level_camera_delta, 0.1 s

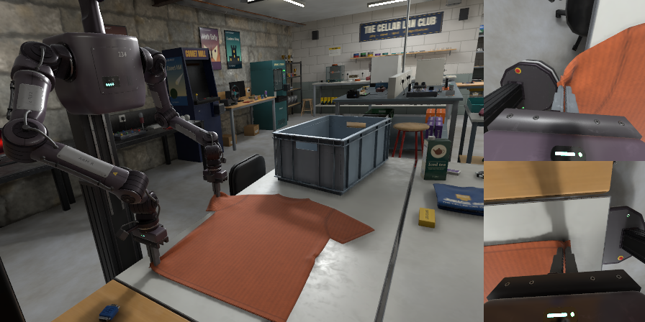R -325 559 791, 0 100 0, -85 0 53, 4. L -163 552 1274, 0 100 0, 85 0 -53, 3. Base. Camera 589, -2 30 96, 100 8 0

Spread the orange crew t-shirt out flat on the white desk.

R479500513500501500498 L483500511500501500498 B500500500
